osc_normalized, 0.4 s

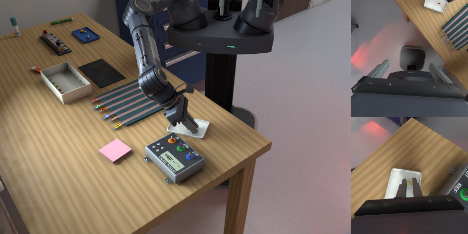R 657 -25 820, -5 57 -82, 100 9 0, 15. L 368 84 1111, 0 0 -100, 0 -100 0, 110. Camera 1536 107 1597, -75 -17 -63, -20 98 -3

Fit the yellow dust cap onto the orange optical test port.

[0.000, 0.004, 0.002, 0.000, 0.000, 0.000, 1.00, 0.000, 0.000, 0.000, 0.000, 0.000, 0.000, -1.00]
